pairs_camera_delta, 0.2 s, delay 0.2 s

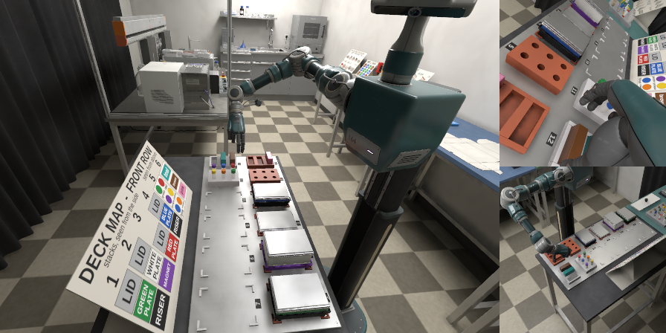R -46 -97 1074, -5 83 55, 10 55 -83, 79, tips 15 0 124, 24 94 125, 6 94 125, -10 41 66, -21 40 59. Base. Camera 613, 5 -83 -55

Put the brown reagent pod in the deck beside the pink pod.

position x=-34 y=+25 z=+12 rotation rx=-0.1 ry=-0.2 rz=+0.0 grip=+1 thumb thumb_x=+0 thumb_y=-1 thumb_z=+0 index index_x=+0 index_y=+0 index_z=+0 middle middle_x=+0 middle_y=+0 middle_z=+0 ring ring_x=+0 ring_y=+0 ring_z=+0 little little_x=+1 little_y=+0 little_z=+1 | base forward=+0 left=+0 turn_left=+0.0
